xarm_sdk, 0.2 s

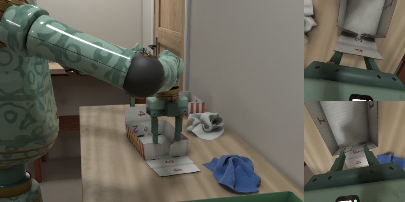R 451 -107 66, 0 0 -100, 100 6 0, 58. L 445 152 63, 1 -30 -95, -100 -5 0, 60. Base. Camera 144 -1097 443, 25 94 -25, 97 -25 1
right.set_servo_cartesian([451.3, -106.9, 66.1, -179.8, 0.1, 93.4])
right.set_gripper_position(449)
left.set_servo_cartesian([445.1, 152.2, 62.7, 179.9, -17.5, -87.0])
left.set_gripper_position(463)
base.move(0.0, 0.0, 0.0)

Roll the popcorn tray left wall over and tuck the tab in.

right.set_servo_cartesian([450.9, -108.1, 51.7, -179.8, 0.0, 93.4])
right.set_gripper_position(340)
left.set_servo_cartesian([447.7, 130.4, 73.7, 179.7, -8.8, -86.9])
base.move(0.0, 0.1, 0.0)
